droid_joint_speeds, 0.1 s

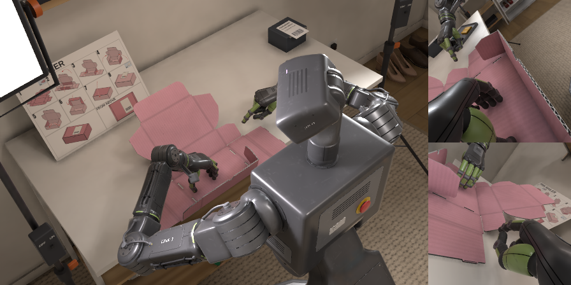R joints 35 48 -33 73 112 -64 -74, 519 -262 822, 13 36 -92, 36 85 39, 0, tips 33 78 95, 29 110 122, 5 40 64, -10 38 59, -22 38 54. L joints 47 33 -56 99 78 -70 -38, 430 56 817, 0 0 -100, -5 100 0, 61, tips 16 -9 124, 21 -85 125, 4 -85 125, -12 -88 122, -27 -87 110. Torso joints 391. Base. Camera -431 566 2017, 58 -38 -72, -62 -78 -9

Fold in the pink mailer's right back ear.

[0.37, -0.55, -0.15, -0.64, -0.26, 0.02, -0.12, 1.00, 0.000, 0.000, 0.000, 0.000, 0.000, 0.000, 0.000, 0.000, 0.000, 0.000, 0.000, 0.000, 0.000, 0.000, 0.000, 0.00, 0.00, 0.00, 0.01, 0.00, 0.00, 0.00, 0.33, 0.000, 0.000, 0.000, 0.000, 0.000, 0.000, 0.000, 0.000, 0.000, 0.000, 0.000, 0.000, 0.000, 0.000, 0.000, 0.000, 0.000, 0.000, 0.00]
